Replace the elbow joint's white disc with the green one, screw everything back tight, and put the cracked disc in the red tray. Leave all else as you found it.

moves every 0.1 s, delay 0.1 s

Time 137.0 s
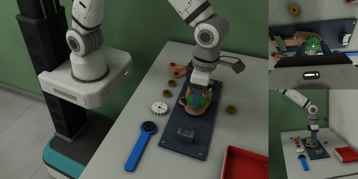C540 R548628386500600500460500409053e487518433

R500509500
R500505500
hold
hold
R500501500500500500515
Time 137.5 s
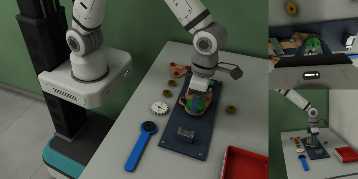C540 R548632386500600500459500409053e488519432

hold
hold
hold
R500499500
hold
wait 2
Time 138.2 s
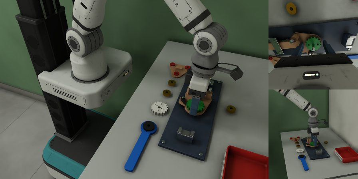C540 R549632386500600500459500409068e488519432

R500491500
R500481500
R499471500
R498468500500501500471
R494477497500509500500
R488489493500518500500
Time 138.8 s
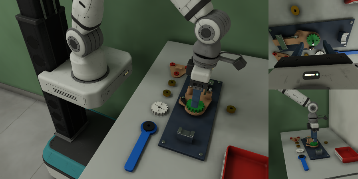C540 R548622386500600500459500409068e484517435

R477498485500530500500
R466500479500539500500
R456500473500545499500
R452501471500546499500
R450506470500545500500
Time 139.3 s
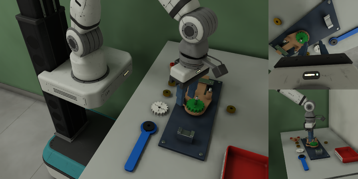C540 R535620378500600500418500443039e477515435

R451513470500545501500
R454526471500545501500
R459534474500543500500
R470531481500536500500
R481522488500527500500
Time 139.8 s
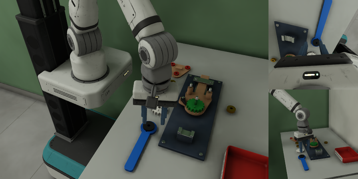C540 R510630362500600500403500524039e472516426

R492510495499514500500
R497504499499505500500
hold
hold
hold
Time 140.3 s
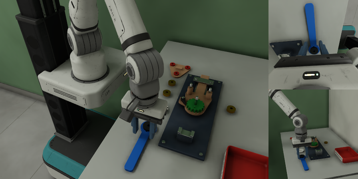C540 R506634360501600500409501541039e472517424

R500504500
R500508500
R500512500
R500511500
R500507500
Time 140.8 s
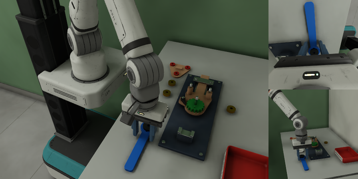C540 R506638360500600500409501541039e473517423

hold
hold
R500499500500500500460
hold
hold
R500500500
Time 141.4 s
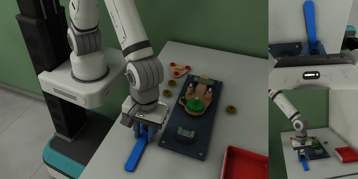C540 R506639360500600500409500541025e473518422

hold
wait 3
R500492500
R501483500
R504474502
R509470504
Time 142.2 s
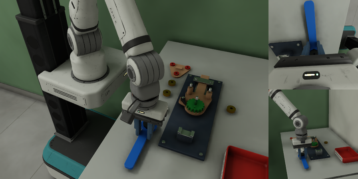C540 R507635360500600500409501541024e472517424

R518468508
R527469512
R539476518
R547484521
R551492522
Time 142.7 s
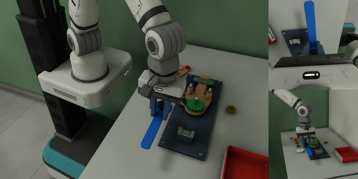C540 R520621366500600500409500541024e472514431

R550497522
R543500519
R535500515
R524500510
R515500507
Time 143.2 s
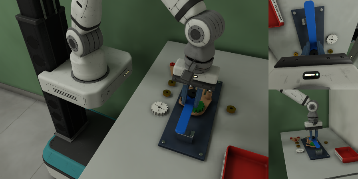C540 R542619375500600500409500541024e481516432

hold
R502499501
hold
hold
R499504500
R499509500
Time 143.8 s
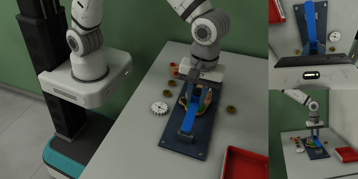C540 R544620377500600500409500541024e483517432

R500512500
R501511500
R502507500
hold
R500500501
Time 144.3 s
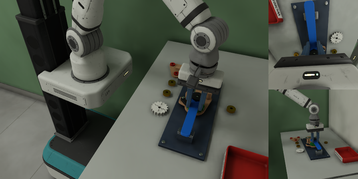C540 R544624376500600500409500541024e485518431

R498500502500500500500
R498500500
R499500497
R501500499
R502500502
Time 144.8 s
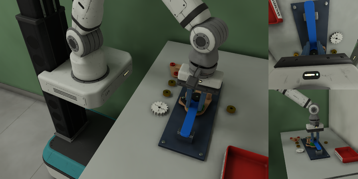C540 R544625376500600500409500541024e484518431

R501501501
R499501500
hold
hold
hold
R500504500
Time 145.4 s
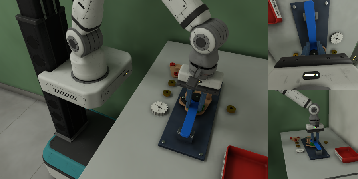C540 R544625376500600500409500541024e485518430

R500508500
R500511500
R500510500
R500507500
hold
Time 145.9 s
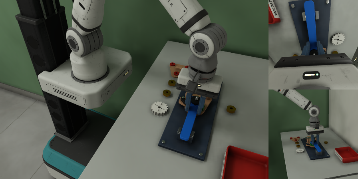C540 R544629377500600500409500541024e486519429

hold
R500501500500500500516
hold
hold
hold
hold
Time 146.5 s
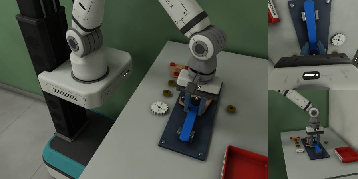C540 R544630377500600500409500541039e486519429

hold
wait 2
R500491500
R500482500
R499475500
R499475501500499500483
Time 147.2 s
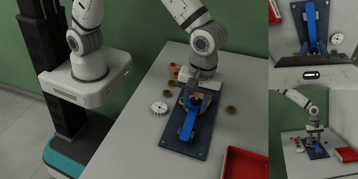C540 R544624376500600500409500541040e484518431

R500483507500492500500
R500493517500484500500
R500500533500475500500
R500500547500468500500
R500499558500464500500
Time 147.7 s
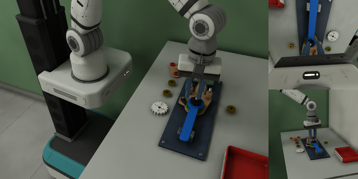C540 R544619388500600500400500510023e480514438

R500500562500462501500
R500500563501462501500
R500501564501463500500
R500506564501463500500
R500514564500463500500
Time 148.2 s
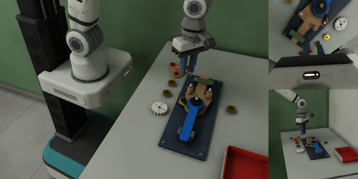C540 R545620420500600500415500447023e472511451

R501525561501463500500
R500534555501464500500
R500531541501470501500
R500523527501478500500
R500511513501488500500
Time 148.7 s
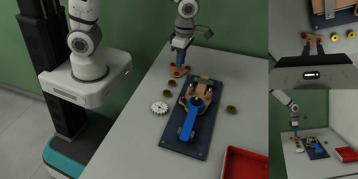C540 R545632443500600499453499412023e475511455

R500504504
R501500500500499500500
hold
hold
R500503500
R500507500500499500500
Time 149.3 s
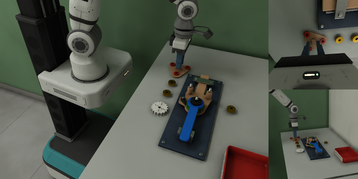C540 R545634445500600500460500408023e477512455

R500509500
R500508500
R500505500
hold
hold
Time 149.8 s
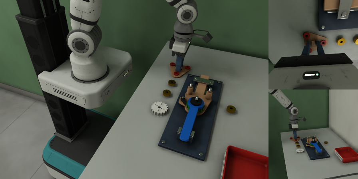C540 R545638445500600500461500408023e480512455

hold
R500500500500500500477
hold
hold
hold
hold
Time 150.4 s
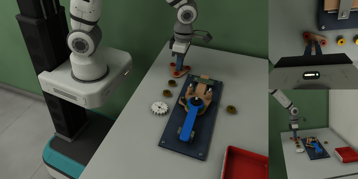C540 R545638445500600500461500408011e480512455

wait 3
R500491500
R500483499
R500474494
R501470487
R504467474
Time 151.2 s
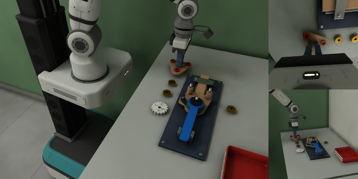C540 R545630443500600500461500408010e474511455

R505469461500501500500
R508477447
R509485438
R510493434
R510498434
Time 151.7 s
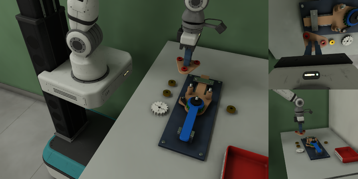C540 R548619423500600501460501408010e473511451

R509501441
R507501451
R505500466
R503500479
R501500490
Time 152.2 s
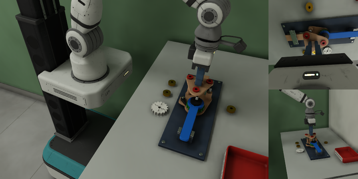C540 R552618395500600501460501408010e483515440

hold
R500500500
hold
hold
R500504501
R500509501
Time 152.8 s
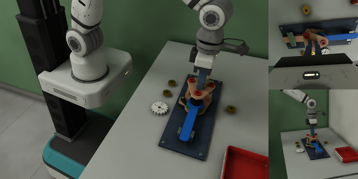C540 R552619394500600500460500408010e483515439

R500512500
R501510500
R502506499
R502503500
R500501501
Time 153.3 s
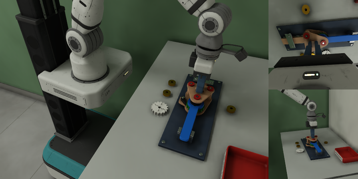C540 R552623394500600500460500408010e485516438

R498501502
R498500500500500500500
R499500497
R501500499
R503501502
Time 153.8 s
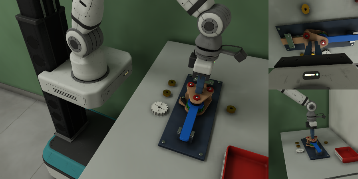C540 R552623394500600500460500409010e485516438

R501501501
R499501500
hold
hold
hold
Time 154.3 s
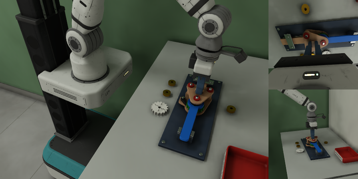C540 R552624394500600500460500408010e485516438

R500501500
R500502500
hold
hold
R500501500500500500512
hold
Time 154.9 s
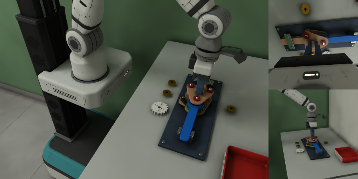C540 R552624394500600500460500408010e485516438

hold
hold
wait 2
R500492500
R500485500
R500484500
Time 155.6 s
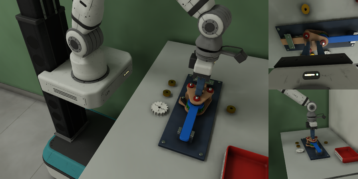C540 R552623394500600500460500408022e485516438

R499491501500500500518
R494496503
R486499508500499500500
R474499515500498500500
R463501522500497500500
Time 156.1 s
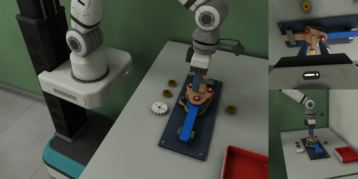C540 R547620397500600500461500408040e479514442

R457506525500496500500
R458515525500496500500
R468527519500497501500
R479534513500497501500
R491531506
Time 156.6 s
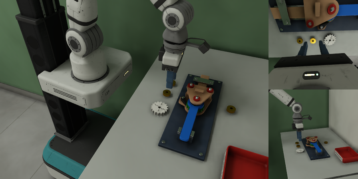C540 R529629408500600500466500406040e469511448

R497522502500498500500
R499511500
hold
hold
hold
R501503500
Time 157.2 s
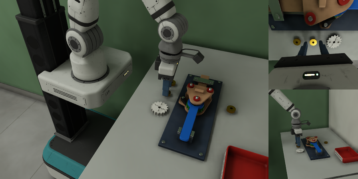C540 R528635408500600500468500405040e472511446

R500507500
R500509500
R500508500
R500505500
hold
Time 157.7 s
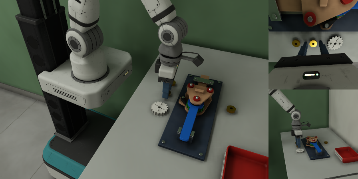C540 R529638408500600500468500405040e475512444

hold
hold
R500500500501500500460
hold
R500500500500500500500
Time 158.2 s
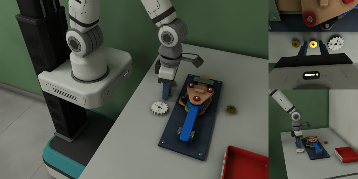C540 R529638408500600500468500405040e475512444

hold
hold
hold
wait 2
R500491500500488500500
R500480500500474500500
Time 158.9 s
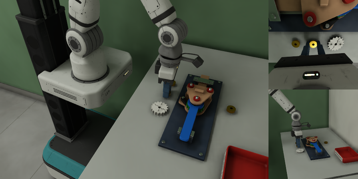C540 R529638408500600500468500405025e475512444

R500465500500457500500
R500457499500445500500
R503461496500439501500
R507473492500437501500
R514487484500437501500
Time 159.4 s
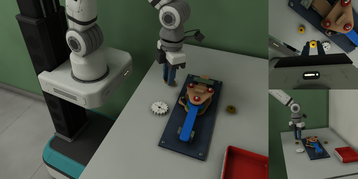C540 R529623408500600500541500409025e466510450

R521495477500437500500
R528499469500437500500
R532500465500437500500
R530500466500437500500
R525500472500439500500
